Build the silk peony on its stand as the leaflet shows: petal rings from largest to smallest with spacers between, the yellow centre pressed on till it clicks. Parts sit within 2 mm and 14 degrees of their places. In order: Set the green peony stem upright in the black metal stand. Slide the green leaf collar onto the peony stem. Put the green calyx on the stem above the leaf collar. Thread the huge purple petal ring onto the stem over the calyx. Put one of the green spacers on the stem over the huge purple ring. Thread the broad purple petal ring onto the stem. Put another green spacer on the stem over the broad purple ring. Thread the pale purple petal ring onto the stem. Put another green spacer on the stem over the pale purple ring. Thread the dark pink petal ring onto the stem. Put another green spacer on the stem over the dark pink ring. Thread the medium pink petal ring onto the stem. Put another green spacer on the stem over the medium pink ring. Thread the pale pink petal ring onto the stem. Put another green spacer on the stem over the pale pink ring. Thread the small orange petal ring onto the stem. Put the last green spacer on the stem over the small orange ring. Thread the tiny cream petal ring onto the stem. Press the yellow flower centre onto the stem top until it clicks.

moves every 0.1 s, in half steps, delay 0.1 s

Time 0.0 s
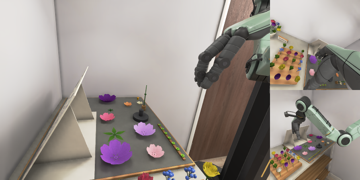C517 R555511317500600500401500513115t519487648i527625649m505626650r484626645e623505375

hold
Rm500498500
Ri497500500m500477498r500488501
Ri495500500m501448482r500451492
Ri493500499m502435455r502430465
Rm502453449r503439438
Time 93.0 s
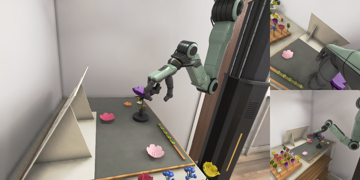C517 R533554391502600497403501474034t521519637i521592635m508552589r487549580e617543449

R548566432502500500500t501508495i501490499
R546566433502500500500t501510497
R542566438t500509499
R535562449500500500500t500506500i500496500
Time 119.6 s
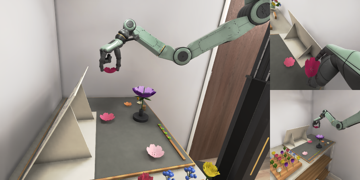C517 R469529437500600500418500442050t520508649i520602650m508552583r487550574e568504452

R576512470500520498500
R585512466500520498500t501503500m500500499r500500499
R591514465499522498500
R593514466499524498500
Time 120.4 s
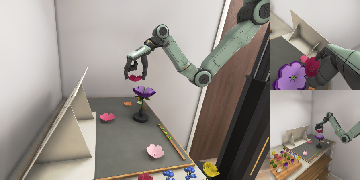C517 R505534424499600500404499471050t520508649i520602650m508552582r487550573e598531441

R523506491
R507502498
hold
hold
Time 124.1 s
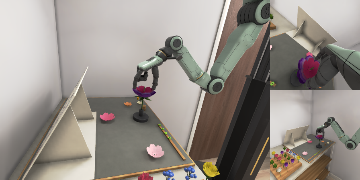C517 R517545417495600504403496475058t520503649i520608650m508552586r487549577e616539438

R500478500i500501500
R498472501496500493500m500500501
R498472501493500488500m500500501
R498482501
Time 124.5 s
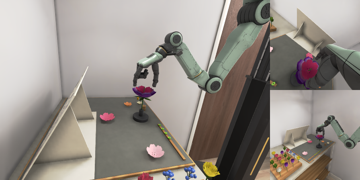C517 R517540417498600502403499475059t519503649i519609650m508552589r487549579e613538438

R500494502499500498500
hold
hold
hold
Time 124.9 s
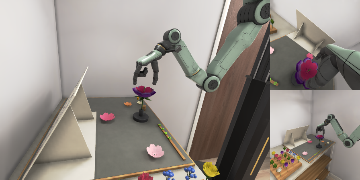C517 R517539418500600500403500475059t519503649i519609650m508552589r487549579e610536438

Rt500498500i500503500
Rt500493500i500508500
Rt500488500i500513499
R500500500t500487499i500512498
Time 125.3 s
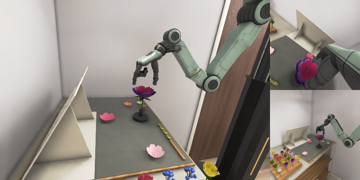C517 R517539418500600500403501475066t519498649i519615650m508552589r487549579e610536438

Rt500491498
hold
Rt500499500
hold
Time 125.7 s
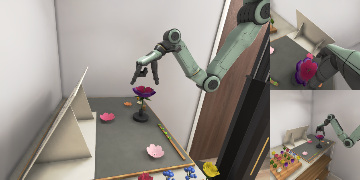C517 R517539418500600500403501475082t519487647i519623649m508552589r487549579e610536438

R501500496t500503502i500498501
R508504484t500506501i500494501
R515510467500498500500t500510501i500491501
R523514448t500511501i500490500
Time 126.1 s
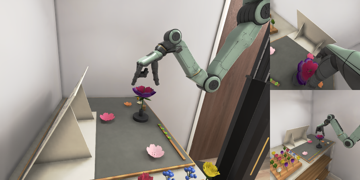C517 R518539415501600500403501474075t519491648i519618650m508552589r487549579e610537438

R531520434500498500500i500490500
R538534429t500506499i500490500
R544546431t500503498i500490496
R547554437t500506500i500490491
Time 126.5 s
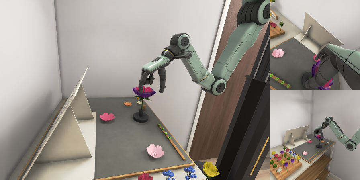C517 R525546401501600501404501473058t519502649i519605650m508552589r487549579e617539434

R548560442498500500500t500508500i501490486
R547566446t500509495i502491484
R546568450t500510489i502491489
R548570450t502510485i502491495
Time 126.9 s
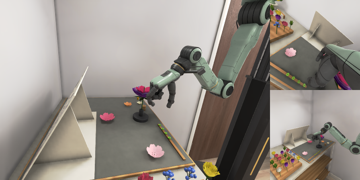C517 R535559388501600500404501473040t520512647i521590633m508552589r487549579e629542434

R545570452498502500500t502509484i501490499
R539566458t502510490i501490500
R531562467t501510495i501495500
R519552480500500500500t501509499i501496500
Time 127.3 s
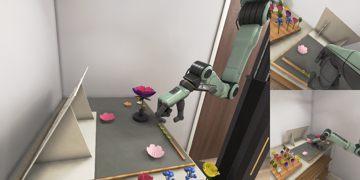C517 R544574378501600500403501474022t522525630i523579631m508552589r487549579e639544436

R508540492t500507499i500498500
R503520497t500505500
Rt500502500
Rt500502500
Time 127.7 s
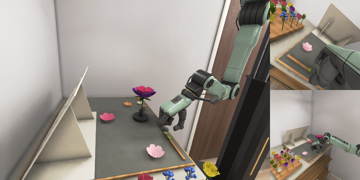C517 R546581376501600500403501475012t522534629i523576631m508552589r487549579e641544438

Rt500499499
R500502500t500501499i500498499m500500498r500500498
R500514500t500502500i500500499m500500501r500500501
R500526502t500502500i500498499m500500499r500500499
R500534502m500500498r500500498
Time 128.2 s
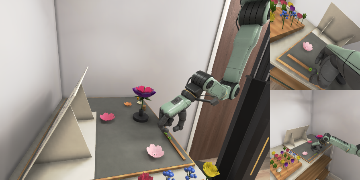C517 R546583376501600500403501474010t522535629i524576630m508552589r487549579e642544438

R502538500i500499500m500500497r500500497
R500532500i500501501m500500502r500500502
R500520500m500500503
R500510500
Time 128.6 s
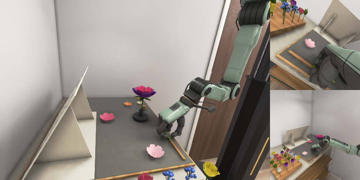C517 R546590377501600500403501475009t522536628i524575630m508552588r487549578e643544439

hold
hold
Rt500501501i500498500
Rt500505500i500495500
hold
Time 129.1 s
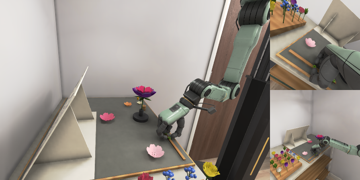C517 R546591376501600500403501475008t522536629i524575631m508552590r487549580e643544439

Ri501495500
Ri501495500
Rt500501500i501495500
Rt500502500i500495500
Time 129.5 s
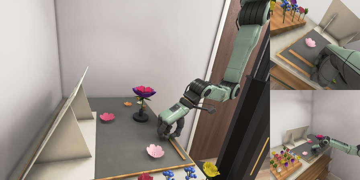C517 R546591376501600500403501475000t522541628i525568631m508552590r487549580e643544439

Rt500499500i500499499
Rt500500499i500499499m500500498r500500498
R500500500t500502499i500498499m500500497r500500497
R500498500m500500497r500500496
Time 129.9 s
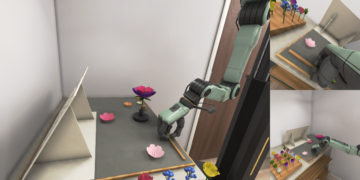C517 R546591376501600500403501475000t522540628i525567631m508552589r487549579e643544439

Rm500500497
R500494500
R500480500r500500499
R498462501
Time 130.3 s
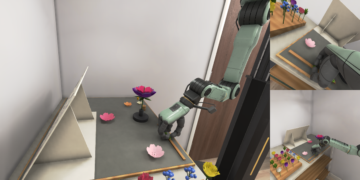C517 R546590377501600500403501475000t522541629i525567631m508552585r487549576e643544439

R491442512
R482426524
R471414534500498500500
R465410543
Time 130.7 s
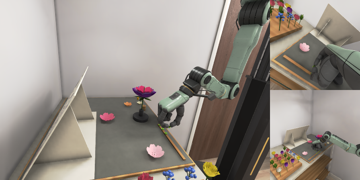C517 R544576380501600500403501474000t522541629i525567631m508552585r487549575e641544438

R461410548
R458414551
R454424559
R450432568
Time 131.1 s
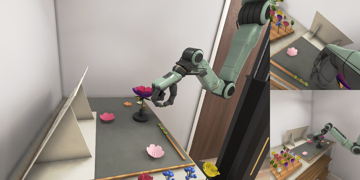C517 R535557391500600499404500474000t522541629i525567631m508552585r487549575e632543435

R448442576
R448448578
R450456576
R453466571
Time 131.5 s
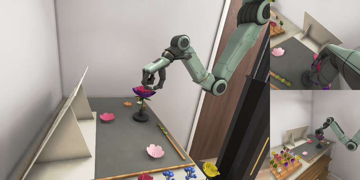C517 R524544407501600499404501474000t522541629i525567631m508552585r487549575e619540436

R461476556500502500500
R471484540
R486490521
R497496505502500500500
